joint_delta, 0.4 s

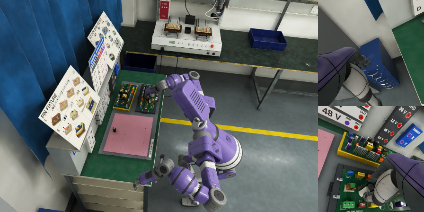R joints 133 87 -89 126 62 -82 67, 470 -378 117, 0 0 -100, 89 -46 0, 10, tips 15 29 124, 16 62 125, 7 45 63, -10 43 55. L joints 77 104 -22 129 -96 74 -131, 420 380 197, 0 0 -100, -97 -26 0, 96, tips 15 12 123, 21 -106 124, 4 -106 125, -13 -107 122. Torso joints 300. Base. Camera 373 950 1480, 1 -68 -73, -100 -7 6

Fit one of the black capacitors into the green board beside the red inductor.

R472516511455451383673490t501516495i502484495m500500500r500500500 B500500500
